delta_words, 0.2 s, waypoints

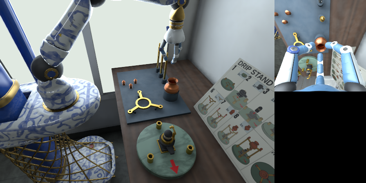R 164 360 680, 0 100 -1, 93 0 -37, 33, tips 0 -25 147, 21 12 146, -21 12 146. Base. Camera 574, -1 64 77, 100 1 0

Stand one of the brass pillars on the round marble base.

R left 6 down 21 away 70 cw 3 open 1t500499499i501500500m499500500 B500500500
